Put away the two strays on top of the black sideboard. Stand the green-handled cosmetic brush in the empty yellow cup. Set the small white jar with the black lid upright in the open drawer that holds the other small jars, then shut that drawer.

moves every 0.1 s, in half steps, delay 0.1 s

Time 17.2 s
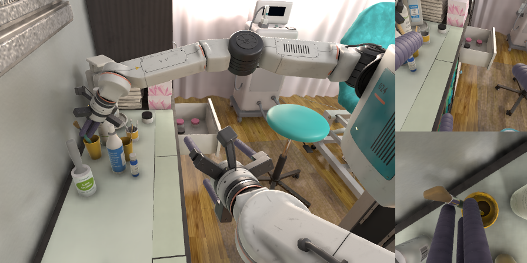C537 R414631408445583502472479594013e543561431 L515590347476534591588468535116e590532220

R506508503
R505502502500500500514
hold
hold
hold
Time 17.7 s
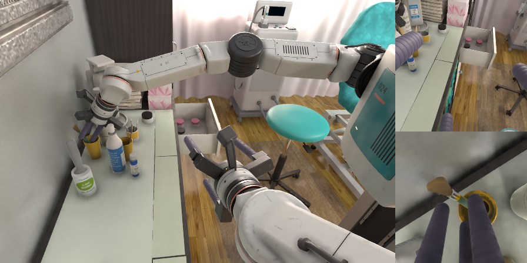C537 R414633408445583502472479594027e543562431 L515590347477534591588468535116e590532220

hold
hold
R508492502
R511486503
R514474504
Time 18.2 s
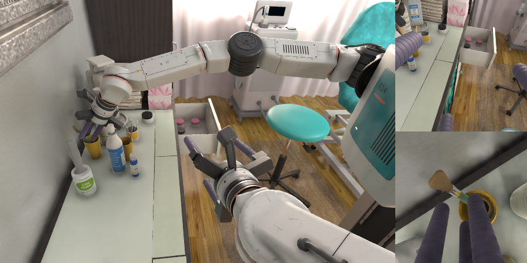C537 R414632408445583502472479594027e544560433 L515591347477534591588468535116e590532220

R518462504
R526450506502500499500
R535440511504498498500
R545438517508494498500
R556446529512490498500e525436550
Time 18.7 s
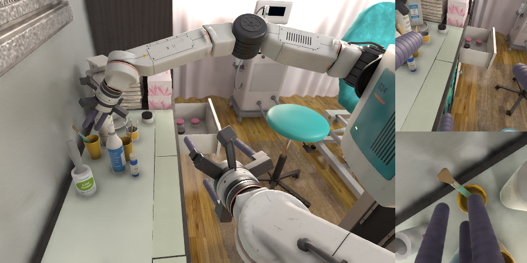C537 R422618410445584504470476592027e547546444 L515591347477534591588468535116e590532220

R568464543517486498500
R577482554520484496509
R575506564523482492500
R568522575523482492525
R556532583522484495500
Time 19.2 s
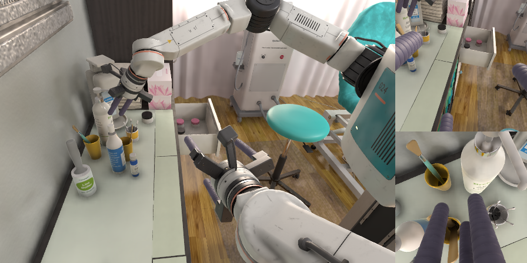C537 R441616425447584512456460580048e558533461 L515590347477534591588468535116e590532220

R548532590522486495520
R541532594520486496500
R533530596521484498507
R527532597522484499500
R522532595522484499500
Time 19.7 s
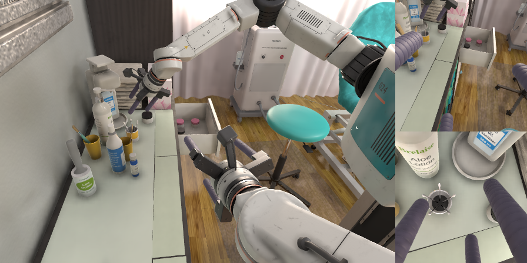C537 R451625450446582521444447563074e567532475 L515590347477534591588468535116e590532220

R517542591524482498500
R513550584524482498500
R508554570521484498500
R503548555519488497500
R502536538515492499500
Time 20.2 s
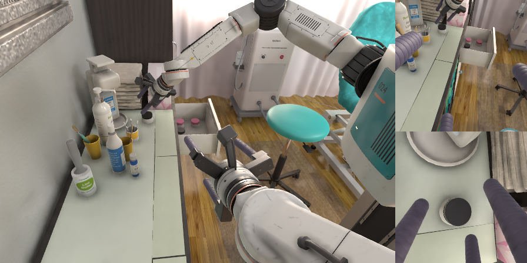C537 R453638472444578529434437542074e569538479 L515590347476534591588468535116e590532220

R500522521509494500500
R502510508504496500500
hold
R502496499
hold
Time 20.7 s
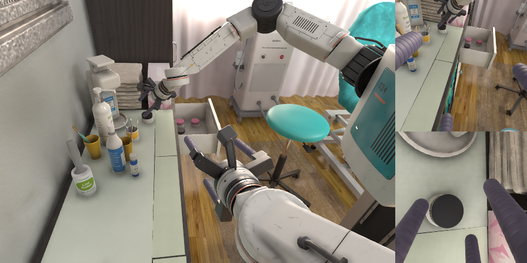C537 R453642474444577531433436537074e568539479 L515590347477534591588468535116e590532220

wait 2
R501498497
R498500496
hold
R502498499
hold
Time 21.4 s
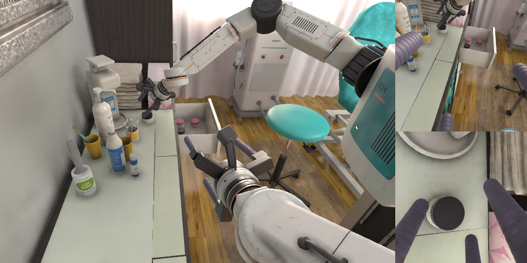C537 R452642474444577531433436537074e568539479 L515591347476534591588468535116e590532220

hold
R501502502
R496508502
R495514503
R493520504
R493522504
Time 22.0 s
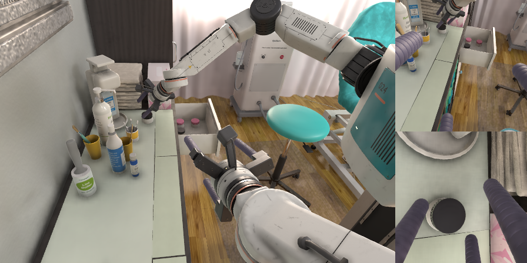C537 R451645474444577531433436537074e566542478 L515590347476534591588468535116e590532220

R493518504
R497512504
R501506502500500500474
R500502500
R502502499
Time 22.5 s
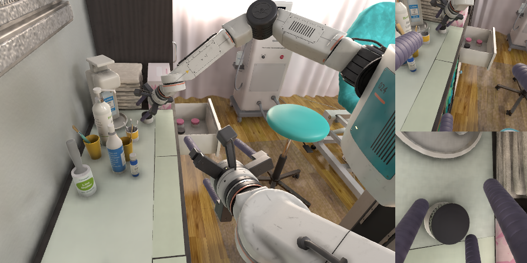C537 R450649475444577531433436537074e565545477 L515590347476534591588468535116e590532220

hold
R503498501
hold
hold
R504494500
R506488499
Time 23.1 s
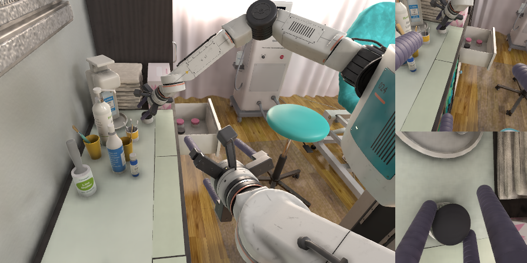C537 R450649475444577531433436537055e565544477 L515590347476534591588468535116e590532220

R507480496
R509472495
R511468494
R512472496
R508478498
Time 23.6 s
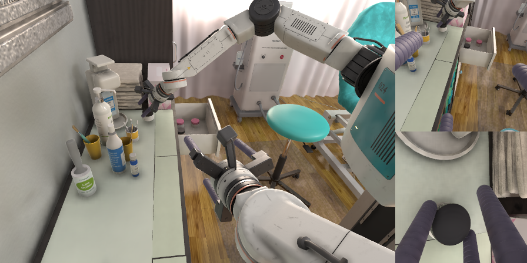C537 R451643474444577531433436537055e567540478 L515590347477534591588468535116e590532220

R505486497
R504492498
hold
hold
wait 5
R513492502500504500500
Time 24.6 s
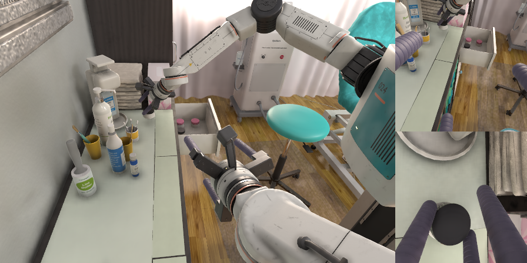C537 R452641474444577531433436537055e568539478 L515590347477534591588468535116e590532220

R525486505500510500500
R546484509500518500500
R566484517499526498500
R586488524499532498500
R600494530501536497500
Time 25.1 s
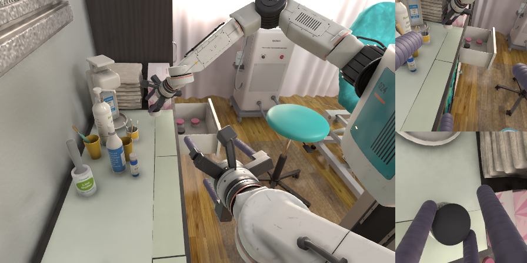C537 R463638476449577539439436548055e573533482 L515590347477534591588468535116e590532220

R606508536500538496500
R604520542500538496500
R596532548501538497500
R588542553501540497500
R578554556502538499500
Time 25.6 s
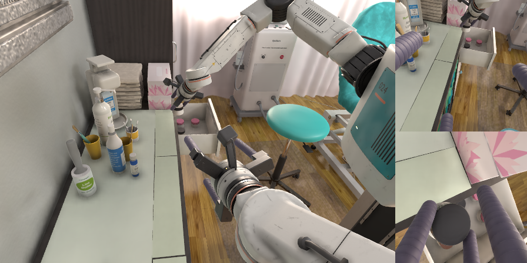C537 R490643487467578553458438566055e580531487 L515590347477534591588468535116e590532220

R568566559502536499500
R557574560502534499500
R549576562501534502500
R544578560501534502500
R538580559501532502500
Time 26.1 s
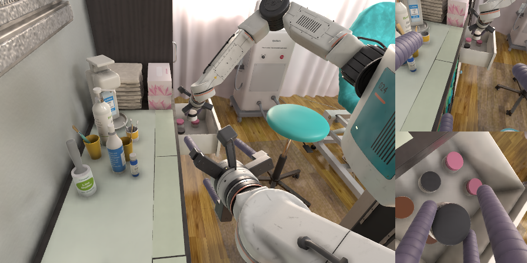C537 R507663504487578562483437576055e578544490 L515591347476534591588468535116e590532220

R532582551501530502500
R525582543501526502500
R518578529501520502500
R511570517501512502500
R506556506501506502500
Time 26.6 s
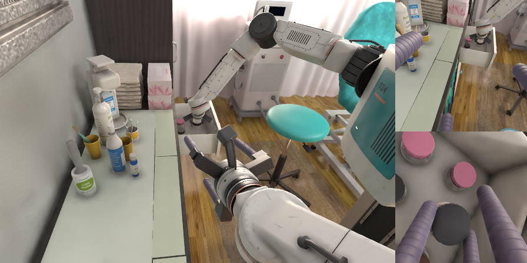C537 R513686516502577564502436577055e571561487 L515590347476534591588468535116e590532220

R503542501
R501530497
R502520499
R502510499
R502504499500500500512
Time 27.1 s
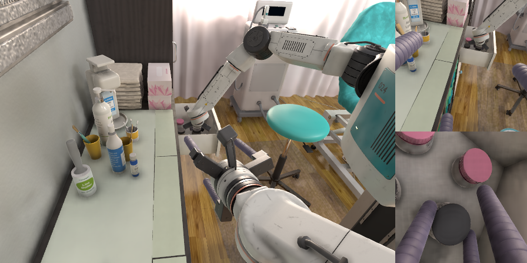C537 R514696516503577564504436576055e569568484 L515590347476534591588468535116e590532220

hold
hold
hold
hold
hold
R502490499
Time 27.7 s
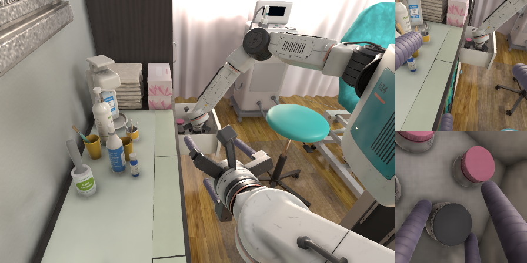C537 R514697516503577564504436576067e569568484 L515590347476534591588468535116e590532220

R502480499
R502464499
R502446499501498502500
R503428496502494504500
R506418494502490504500
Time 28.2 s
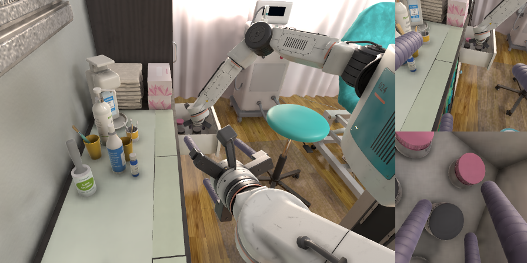C537 R514687516501576565503435576067e573559488 L515591347477534591588468535116e590532220

R513412491502486504500
R521414489503484505484
R536424487503482505500
R550438487503482505467
R565454490504484503500
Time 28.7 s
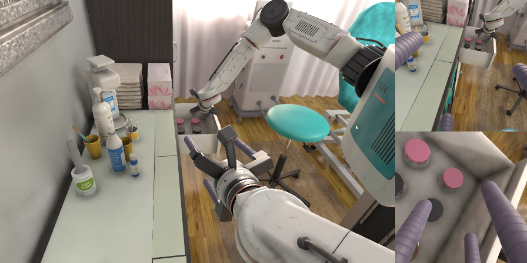C537 R520666513488575565495434575051e589542497 L515590347477534591588468535116e590532220

R579472491503486501486
R587490492503486501500
R591508492503486501500
R582528492499484503500e568518529
R565548490496482505500e557532526
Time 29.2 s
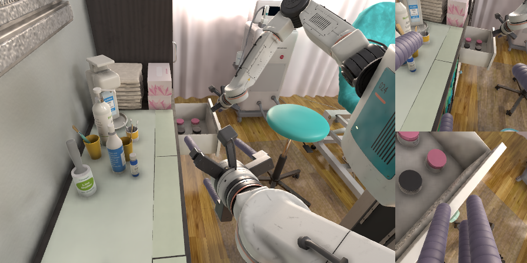C537 R541662510476574563485433573024e610540506 L515590347477534591588468535116e590532220

R544560490492480507500e543540520
R523562488490480507500e537546519
R508552489491484505500e531544515
R501536493493490504500e521536509
R498518496497494504500
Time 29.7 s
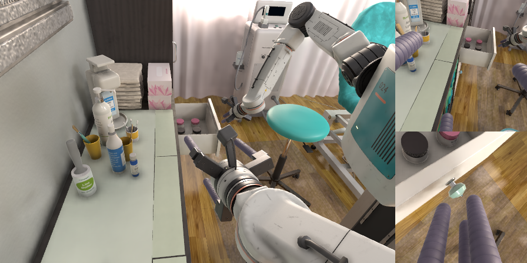C537 R549678507463577552477438575024e619551510 L515590347476534591588468535116e589532220

R499504498
hold
hold
hold
R499498498
R495498498
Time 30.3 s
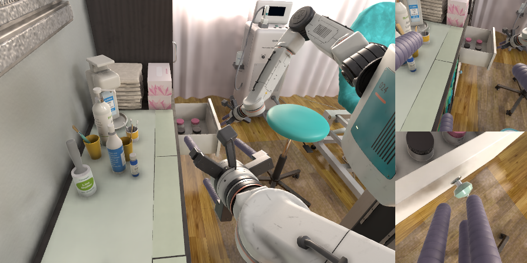C537 R548679507461576551476438575024e620552510 L515590347477534591588468535116e589532220

R486498499500498500500
R478496496
R465496494500496500500
R451496493500492500500
R433496490500488500500
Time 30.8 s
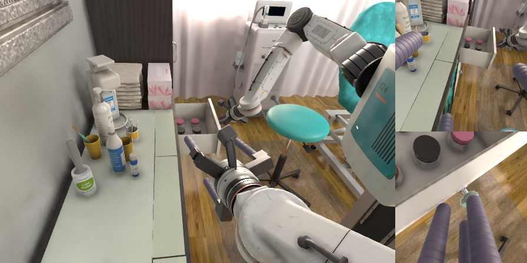C537 R542679506460577550474438574023e614553509 L515590347476534591588468535116e589532220

R422496490498484501500
R416496488499482503500
R417496486499482503500
R416496484499482503500
R416494484499482503500
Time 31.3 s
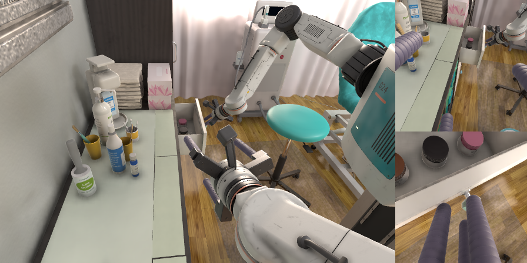C537 R520679503453577544463438569023e598551504 L515590347476534591588468535116e589532220

R416494484501484502500
R419494485501486502500
R429494486498488501500
R441494488498492501500
R454494491501494502500
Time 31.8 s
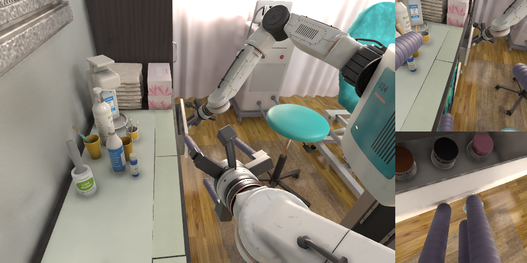C537 R498679500448577537455439564023e585551496 L515591347476534591588468535116e590532220

R464494492
R472494495
R479494495
R483494498
R487496498
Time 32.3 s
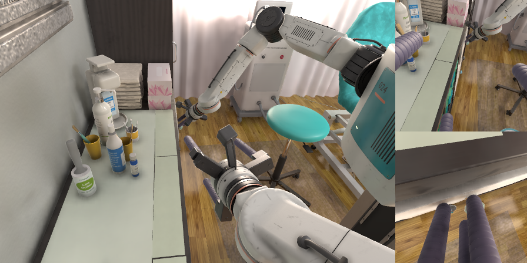C537 R489679499447577537454438563024e579551493 L515590347476534591588468535116e590532220

R491496500
R496496500
hold
hold
R504494503
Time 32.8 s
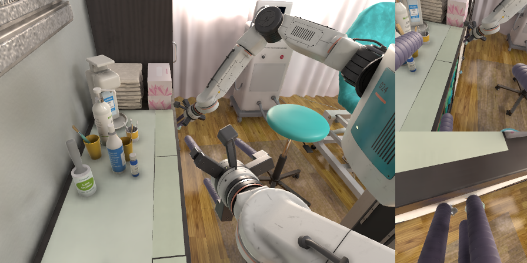C537 R488679498447577536453438563023e578551492 L515590347477534591588468535116e589532220

R514490504499500503506
R532484505
R548478508500502500531
R558470510
R562464510500500500535
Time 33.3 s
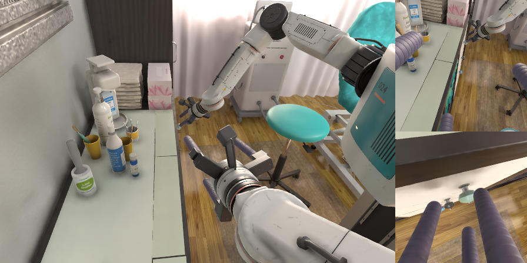C537 R497674500447577536454438564055e587548498 L515590347477534591588468535116e590532220

R558468507
R548472506
R533478503
R522486502
hold
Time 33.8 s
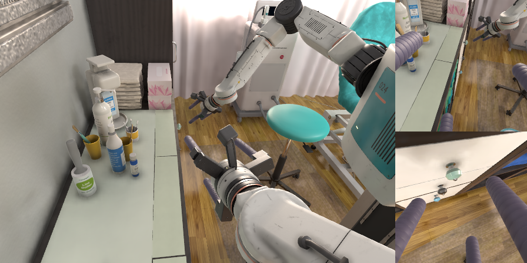C537 R508668501447577536454438564080e600544504 L515590347477534591588468535116e589532220

hold
hold
hold
hold
hold
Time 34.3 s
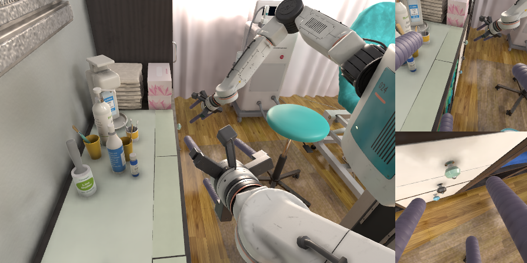C537 R508668501447577536454438564080e600544504 L515590347477534591588468535116e589532220

R502496499
hold
hold
hold
hold
